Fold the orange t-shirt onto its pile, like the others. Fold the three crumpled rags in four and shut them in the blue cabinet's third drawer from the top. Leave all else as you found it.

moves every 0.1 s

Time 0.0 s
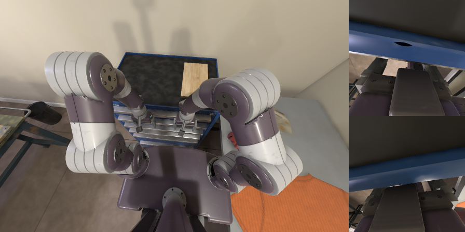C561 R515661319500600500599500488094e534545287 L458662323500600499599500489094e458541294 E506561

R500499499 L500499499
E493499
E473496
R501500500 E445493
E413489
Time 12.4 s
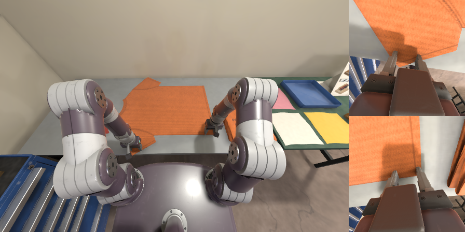C554 R560676343500600501600500502050e555558310 L442677312500600500600500501050e445551298 E500554

hold
hold
R500505499 L500502500
R500502499499500500490 L500501500500500501490
R500502499499500500490 L500501500500500501490
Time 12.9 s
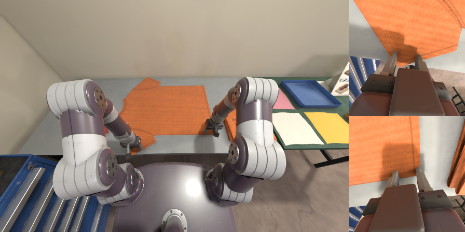C554 R560676343500600501600500502040e555558310 L442677312500600500600500501041e445551298 E500554

R500502499499500500504
L500501500500500500504
hold
hold
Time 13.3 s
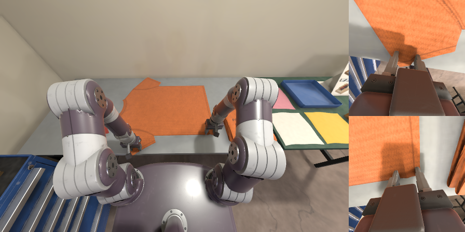C554 R560676342500600500600500502044e555558309 L442677312500600500600500501044e446551298 E500554

hold
R500502499500500500490 L499501500500499500490
R500502499500500500490 L499501500500500500490
hold
R500502498499500501503 L500501499500500500504
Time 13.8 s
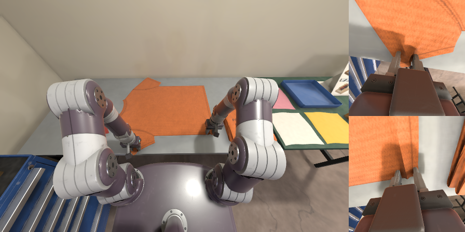C554 R560676342500600501600500502034e555558309 L442677312500600500600500501034e445551298 E500554

R500502498499500501495 L500501499500500500496
R500502499499500500490
hold
R500502499500500500504
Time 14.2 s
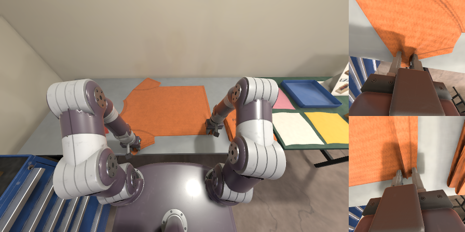C554 R560676342500600500600500502027e555558309 L442677312500600500600500501030e445551298 E500554

hold
R500502498500500500490 L500501499500500500492
R500502499499500500490
R500502499499500500503 L500501499500500500503
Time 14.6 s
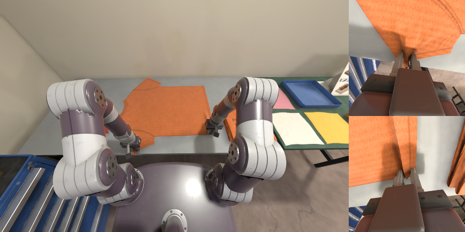C554 R560676342500600500600500502021e555558309 L442677312500600500600500501022e445551298 E500554

hold
R500502499500500500490 L500501499500500500490
R500502499500500500490 L500501500500500501490
R500502498500500500504 L500501500500500501503
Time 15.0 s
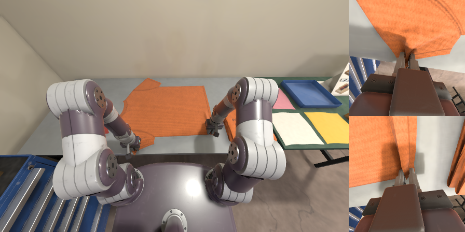C554 R560676342500600500600500501015e555558309 L442677312500600500600500501016e445551298 E500554

hold
hold
R500502499499500501490 L500501499500500500491
R500502499499500501490 L500501499500500500491
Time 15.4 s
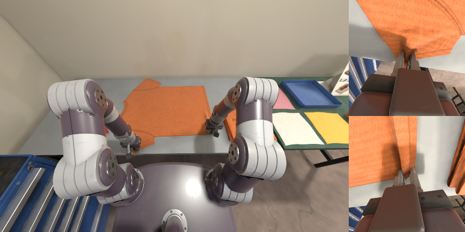C554 R560676342500600500600500501017e555558309 L442677312500600500600500501011e446551298 E500554

R500502499499500500493
R500502498500500500503 L499501499500499500503
R500502498500500500497 L499501499500499500497
L500501499500500500494
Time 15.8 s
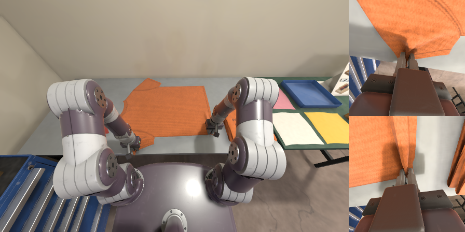C554 R560676342500600501600500501006e555557309 L442677312500600500600500502007e446551298 E500554

R500502499
L500501499500500500503
L500501500500500500495
hold
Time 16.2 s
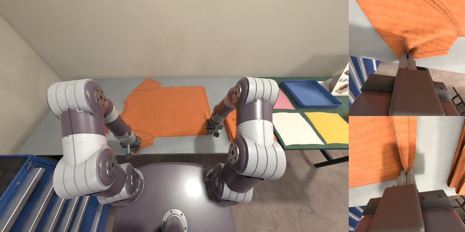C554 R560676342500600500600500501006e555557309 L442677312500600500600500502004e446551298 E500554

hold
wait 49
R500499500 L499496501
R500496501 L499489504
R500492503500500500495 L500481508501500500500
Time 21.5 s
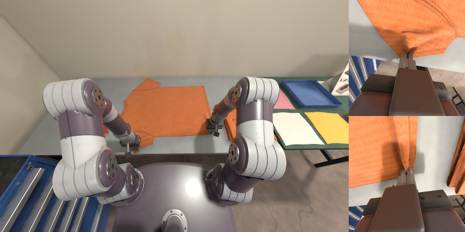C554 R560675342500600500600500501005e555557309 L442674313500600500600500502004e446549296 E500554

R500488504 L500475511
R500487505 L500473512501500500500
R500488506 L499473514
R500488507 L499474516501500500500
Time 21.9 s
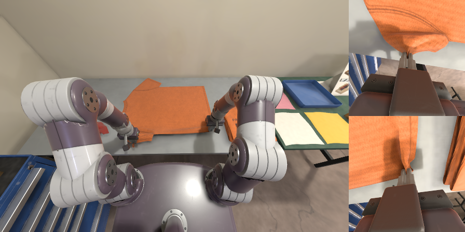C554 R560669345500600500600500501003e554555307 L442663320500600502600500502004e448543288 E500554

R500489508 L500476518
R500489508 L500476519502500500500
R500489508 L499476520
R499490509 L499477522502500500500
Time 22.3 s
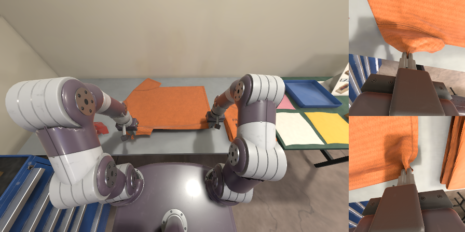C554 R560665349500600500600500501003e554553307 L441653328500600504600500502004e449540284 E500554

R499490510 L499478524
R500491511 L499480525502500500500
R500493510 L499482525
R500493511 L499484526502500500500
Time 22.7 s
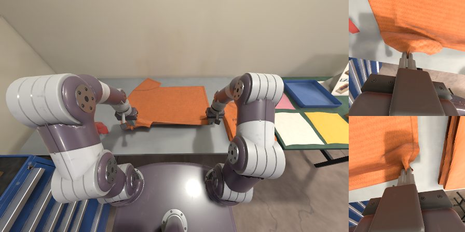C554 R560662353500600500600500501003e554553307 L441645339499600506600500502004e449539285 E500554

R499494511 L499486527503500500500
R499495511 L499487528503500500500
R500495513 L499489530503500500500
R500496513 L499492530
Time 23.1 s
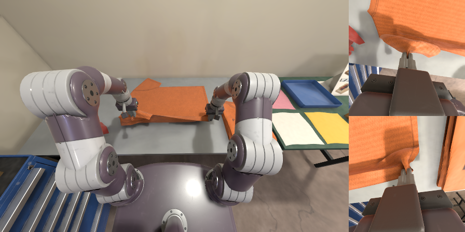C554 R559659359500600500600500502003e553554309 L441640352500600509600500502004e449540291 E500554

R500498513 L498495531503500500500
R500499512 L498500530
R499500512 L499504530503500500500
R499502512 L499507530503500500500
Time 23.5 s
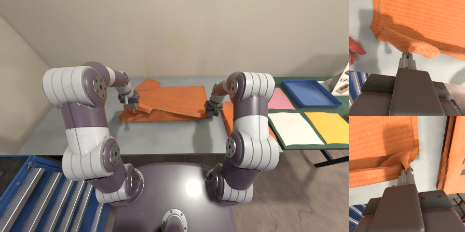C554 R559660364500600500600500501003e553556313 L440641365500599512600500502004e448544299 E500554

R500503512 L499509530503500500500
R500503512 L499511529503500500500
R500503512 L499512527503500500500
R500505510 L499515525503500500500
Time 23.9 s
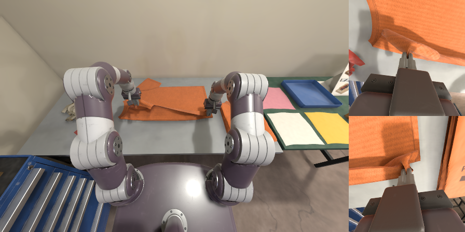C554 R559661369500600500600500501003e553559316 L440645376500599514600500502004e447551309 E500554

R499507509 L499517524503500500500
R499507509 L499520524
R500508509 L498521523503500500500
R500509509 L498522522
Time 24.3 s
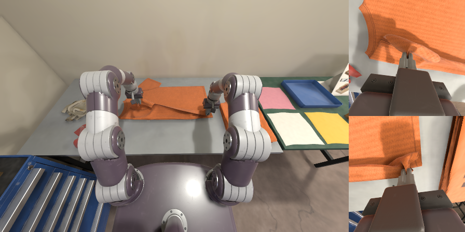C554 R559664373500600500600500501003e553563320 L439653386500599516600500502004e446559318 E500554

R500508509 L499523521503500501500
R500508508 L499523520
R500509507 L499523519502500500500
R500509506 L499523517502500500500
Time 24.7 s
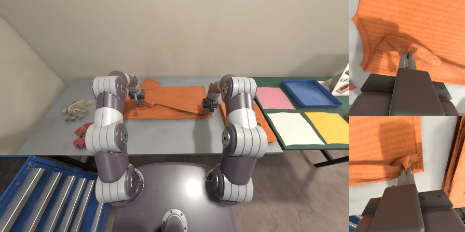C554 R559669378500600500600500501003e553568323 L439665396500598519600500502004e446569326 E500554

R500509505 L499522515502500500500
R500507504 L499518511502500500500
R500505503 L499513507
L500506503
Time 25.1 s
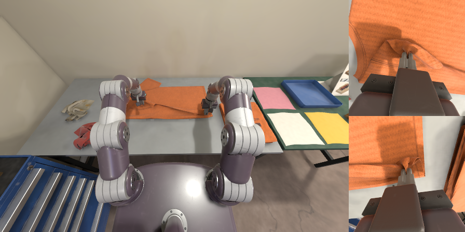C554 R558672379500600500600500501003e554571326 L439672401500598520600500502004e445577330 E500554

hold
L500499499
hold
hold
R500497499 L500493497
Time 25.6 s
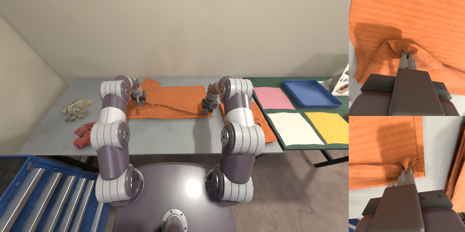C554 R558672380500600500600500501003e554571326 L439672401500598521600500502004e445577331 E500554

R500494498 L500486494499500500500
R501490497 L500479491
R501488496 L500473488498500500500
R501486495 L500471484497500500500
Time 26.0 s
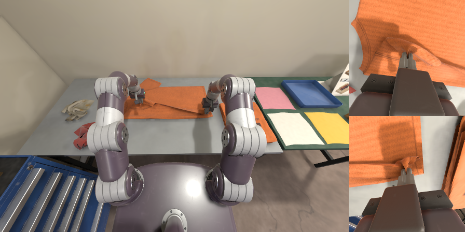C554 R559668379500600500600500501003e554569324 L439663397500598519600500502004e446571327 E500554

R500486493 L500470483497500500500
R500487493 L501472482497500500500
R501488492 L501473480497500500500
R501488492 L501474479497500500500
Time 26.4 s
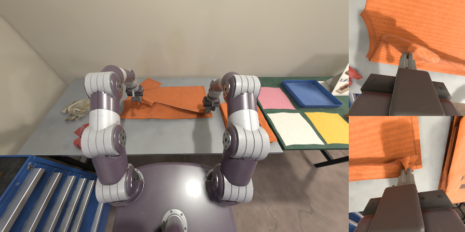C554 R559663376500600500600500501003e553564321 L439652390500599515600500502004e446562321 E500554

R501489491 L500475478497500500500
R500489491 L500475476497500500500
R500488489 L501474474497500500500
R501488488 L501475473497500500500
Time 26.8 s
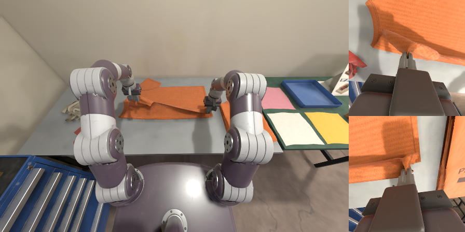C554 R559658372500600500600500501003e553560317 L440641380500599512600500502004e447553313 E500554

R501489487 L501476472497500500500
R501490486 L501479470497500500500
R501492485 L501482469497500500500
R501494484 L500488469497500500500
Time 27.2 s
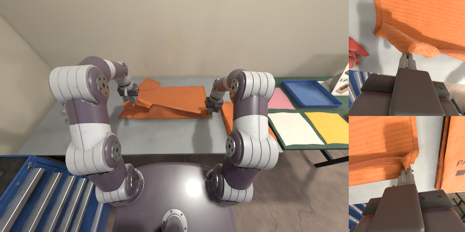C554 R559655367500600501600500502003e553556313 L440633368500600509600500502004e448545303 E500554

R501497484 L500493468497500500500
R501501482 L501499466497500500500
R501504480 L502504462496500500500
R501507478 L502508461496500500500
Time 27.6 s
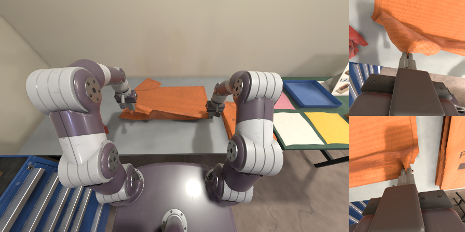C554 R560656359500600500600500501003e553553308 L441634354500600505600500502004e449541293 E500554

R500510479 L501511462496500500500
R500511484 L500513471497500500500
R500511489499500500500 L500514482497500500500
R500509498497500500500 L500515499
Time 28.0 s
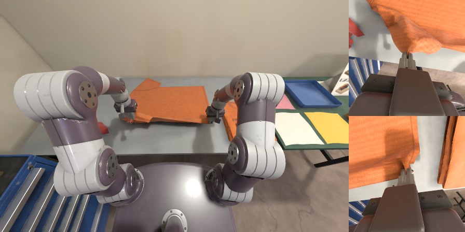C554 R560661354500600499600500501003e554552307 L441640344500600500600500502004e449539289 E500554

R500508504496500500500 L500516512
R500508510496500499500 L499517523
R500508513497499499500 L499518530
R499507513497499500500 L499518531
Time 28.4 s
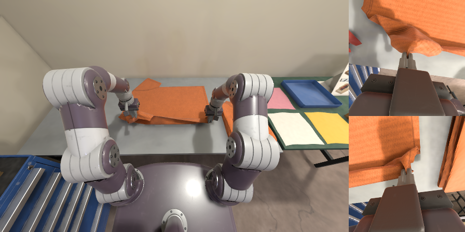C554 R559664358500600493600500502003e554557313 L441647354500600499600500502004e448545299 E500554

R499506511496500500500 L499518530
R500506510496500500500 L499519528502500500500
R500506509496500500500 L499520527503500500500
R500506508496500500500 L499520526504500501500
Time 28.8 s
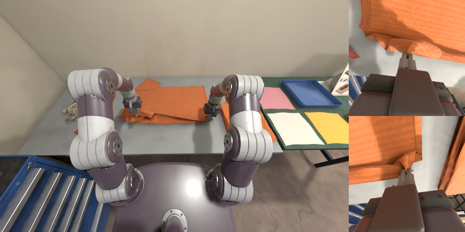C554 R559667362500599487600500502003e554563319 L440656366500600501600500502004e447553311 E500554

R500506507496500500500 L499519525504500501500
R500506507497500500500 L500519525503500500500
R499505509497500499500 L499518526503500500500
R499502511496500499500 L499516527504500500500
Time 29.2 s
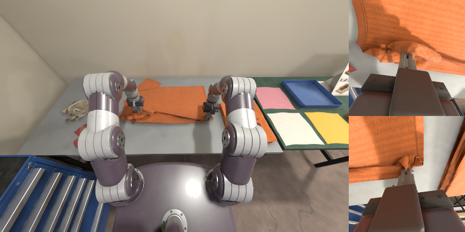C554 R559670366501598481600500501003e554568324 L440665377500600505600500502004e446562319 E500554

R500503510496500500500 L499514528505500500500
R500503506497500500500 L499512529505500500500
L498510528506500500500
L499505518
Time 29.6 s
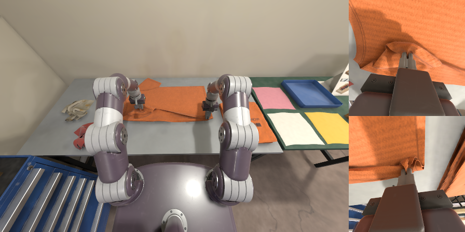C555 R559671368501597477600500501003e554571328 L439670388500599511600500502004e446570326 E500554

L499500506
hold
hold
hold
hold
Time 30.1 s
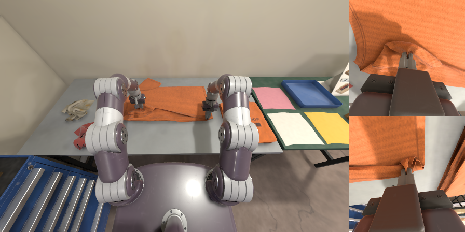C554 R559671369501597478600500501003e554570329 L439670389500599512600500502004e446571327 E500554

hold
hold
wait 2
R500500502501499500500 L500500504501500500500
R500500506502499500500 L500500510502500500500
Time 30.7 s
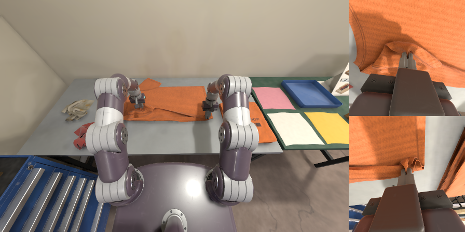C554 R559671369501598478600500502003e554571329 L439670391500599512600500502004e446571327 E500554

R501501510504500500500 L500501516503500501500
R501501513505500500500 L499501521504500501500
R501502515506500500500 L499502524505500500500
R500502515506500500500 L499502524505500500500
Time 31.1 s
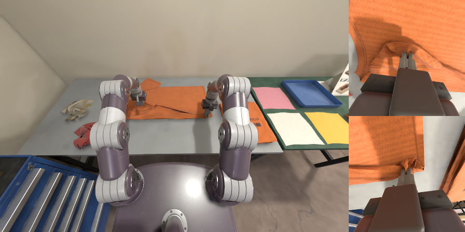C554 R559672375500599485600500501003e554572330 L439672400500598517600500502004e446576330 E500554

R500501515506500500500 L499501524505500500500
R501501514506499500500 L500501522505500500500
R501502511504499500500 L500501518505500500500
R501501508503500500500 L500501513
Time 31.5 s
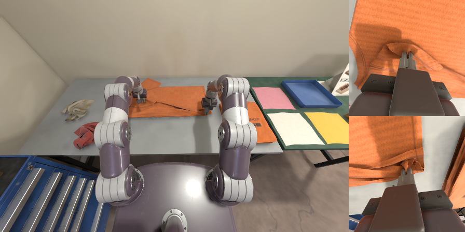C554 R559672381500600492600500502003e554573330 L439673408500597523600500502004e445583334 E500554

L500499507502500501500
R500499500501500500500
hold
Re501499505 L499499499
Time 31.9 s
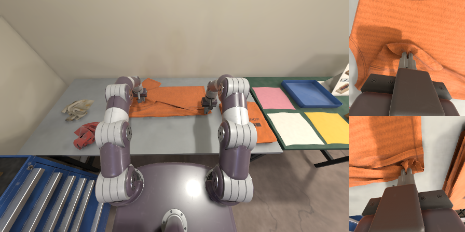C554 R559672382500600493600500502003e554574331 L439672410499597524600501501004e446584334 E500554

R501500499
hold
L500499499
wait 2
R500497498 L500493495500500500500
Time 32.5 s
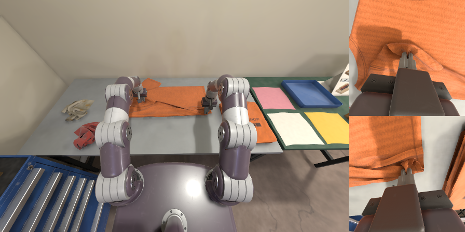C554 R559672382500600493600500502003e554574330 L439672410499597524600501501004e446584334 E500554

R500494497501500500500 L500486491499500500500
R500490495502500500500 L500478485498500500500
R501487493503500500500 L500473480497500500500
R501485492503500500500 L500470476496500500500
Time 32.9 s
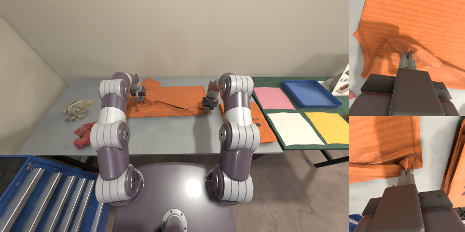C554 R559668380500600496600500502003e554569328 L439663403499598522600500501004e446575330 E500554

R501485492503500500500 L500470473495500500500
R500486491502499500500 L501471472495500500500
R500487491502499500500 L501472472496500500500
R500488490 L501472470496500500500
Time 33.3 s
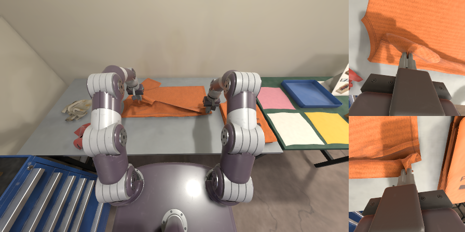C554 R559663376499600500600501502003e554563323 L439651393499599517600500501004e446564322 E500554

R501487488 L501473468496500500500
R501487487 L501473467496500500500
R501487487 L500473466496500500500
R501488487 L500476465496500500500
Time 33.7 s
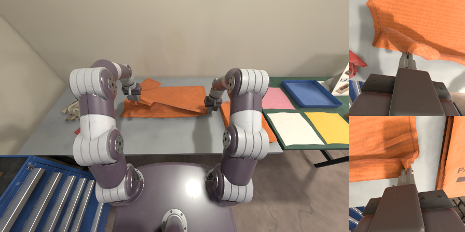C554 R559658372499600500600501502003e554558318 L440642381499599513600500501004e447553312 E500554

R501490486 L501480464496500500500
R501494485 L501487463495500500500
R501497485 L501493463496500500500
R501500485 L501500463496500500500
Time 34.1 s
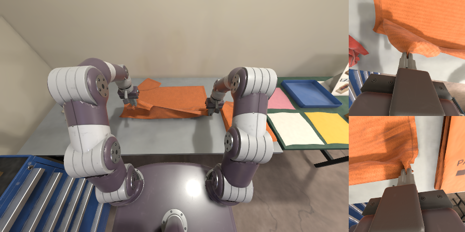C554 R560656366499600500600501502003e554554314 L440636365499600508600500501004e448545301 E500554

R501502484 L501506462496500500500
R500505483 L501512462496500500500
R500507482 L501515462497500500500
R501507483 L501517463497500500500
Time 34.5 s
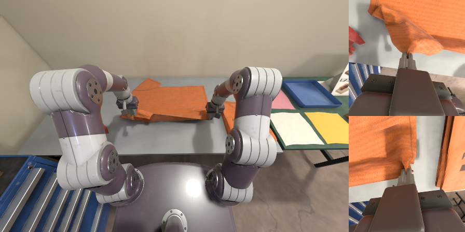C554 R560659359499600500600501502003e554552311 L441641349500600503600500501004e449542293 E500554

R501508484 L501518464497500500500
R500509485 L501519467497500500500
R500509485 L500521469
R501510486 L500523470
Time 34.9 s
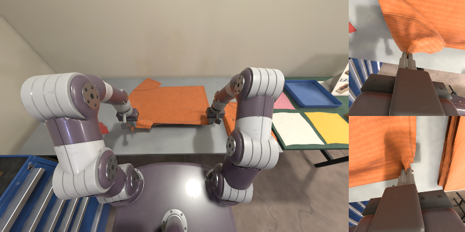C554 R560663353500600500600500502003e554551310 L441650336500600500600500501004e449541289 E500554

R501511487 L501524471
R501512487 L501526472
R501511487 L501527473
R500511486 L500527474
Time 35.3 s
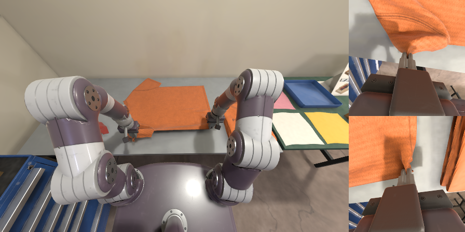C554 R561668348500600500600500502003e555552311 L442662324500600500600500501004e448543290 E500554

R500511485 L500527474
R501510485 L500526475
R501510485 L501524476
R501508488 L501519481
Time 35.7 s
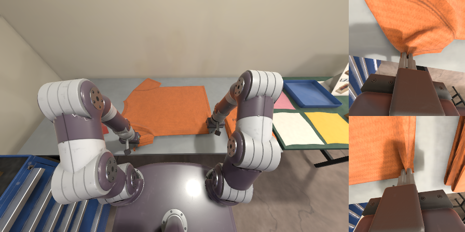C554 R561673342500600500600500502003e556554311 L442673314500600500600500501004e447548293 E500554

R500505491500500500540 L500513487500500500540
R500502495500500500540 L500506493500500500540
R500500498500500500540 L500502497500500500533
R500499499500500500515 L500500498
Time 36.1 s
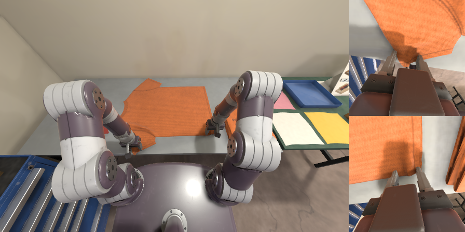C554 R561674340499600500600501502055e556554311 L442675312500600500600500501055e446550295 E500554

hold
hold
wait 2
R500497499 L500497499
R500491499e500491501 L500491499e500491500
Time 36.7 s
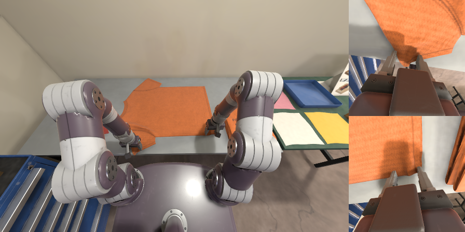C554 R561674340499600500600501502055e556554311 L442675312500600500600500501055e446550295 E500554

R500482499e500482501 L500482499e500482501
R500476499e500477500 L500476500e500476500
R500473499e500475498 L500474499e501475497
R500474499e500476499 L500474499e501475498
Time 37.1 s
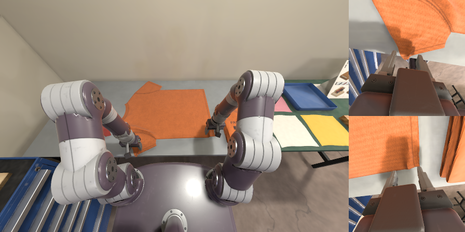C554 R561673340499600500600501502055e556555310 L442674312500600500600500501055e446551294 E500554

R500480499e500479502 L500479499e500479503
R500488499e500487504 L500488499e499487505
hold
hold
